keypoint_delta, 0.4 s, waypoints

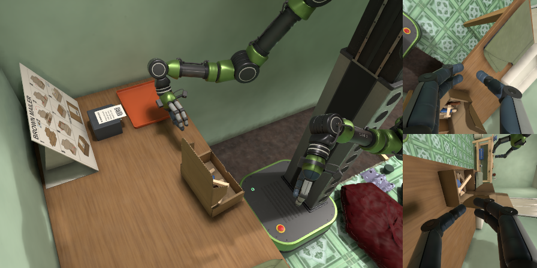R -32 872 791, 50 33 -80, 18 -94 -28, 13, tips 0 -16 145, 12 15 147, -12 15 147. L 346 840 475, -16 91 -39, -35 -42 -83, 23, tips 0 21 146, 12 -20 147, -12 -20 147. Base. Camera 1019, 4 76 65, 100 -5 0

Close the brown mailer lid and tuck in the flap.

R514528480501495499499504502t500499499i500500499m500500500 L376428553441487519469497506t500500500i500499500m500499500 B500500500
